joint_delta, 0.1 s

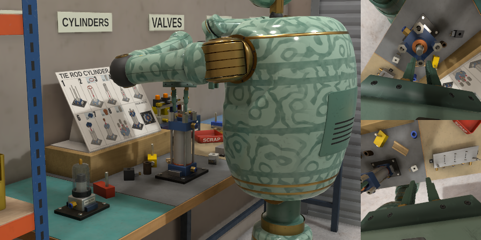R joints 114 47 -99 113 139 -109 88, 420 -201 281, -1 0 -100, 20 -98 0, 25. L joints 86 12 -77 101 129 -129 -99, 404 1 224, 0 0 -100, 79 62 0, 25. Torso joints 385. Base. Camera -669 1210 506, 65 -73 -20, -75 -66 0

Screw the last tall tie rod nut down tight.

L506500500500507500502500 B500500500
